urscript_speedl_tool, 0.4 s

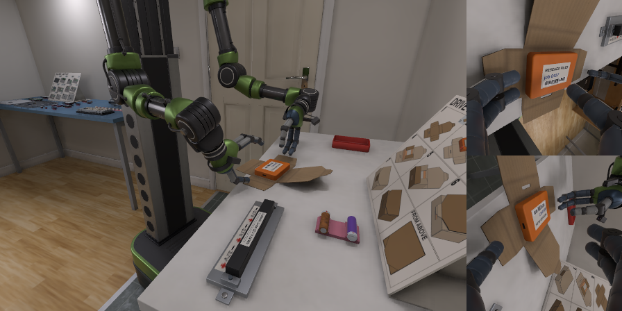R 47 273 615, 65 40 64, 29 -91 28, 99, tips 0 -59 146, 12 58 147, -12 58 147. L 176 283 752, -35 79 -50, -45 -61 -64, 55, tips 0 36 145, 12 -37 147, -12 -37 147. Base. Camera 355, -1 38 92, 100 2 0

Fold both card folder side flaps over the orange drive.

speedl(in_tool([0.000, -0.009, 0.007, 0.00, 0.00, 0.00]), a=5) # right
rq_move(53) # right
set_thumb([0.000, 0.000, 0.000]) # right
set_index([0.000, 0.000, 0.000]) # right
set_middle([0.000, 0.000, 0.000]) # right
speedl(in_tool([0.001, -0.086, 0.025, 0.00, 0.00, 0.00]), a=5) # left
rq_move(145) # left
set_thumb([0.000, 0.000, 0.000]) # left
set_index([0.000, 0.000, 0.000]) # left
set_middle([0.000, 0.003, -0.001]) # left
set_base([0.000, 0.000, 0.000])
